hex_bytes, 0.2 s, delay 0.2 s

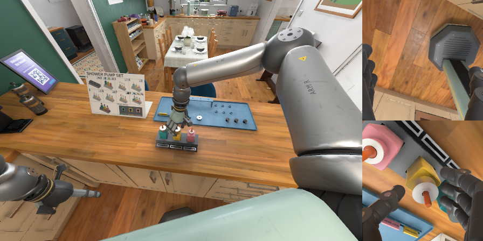R -17 528 409, -9 100 -5, -77 -10 -63, 49, tips 0 -34 145, 23 32 146, 0 33 147, -23 32 146. L -404 551 82, 0 100 0, 98 0 22, 126, tips 0 76 145, 23 -74 147, 0 -74 147, -23 -74 147. Base. Camera 1590, 0 75 67, 100 0 0

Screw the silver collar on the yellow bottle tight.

7F88087FE80187B2AD9BB8008008008008008008008008008008008008007FC802800800800000800800800800800800800800800800800800800800800
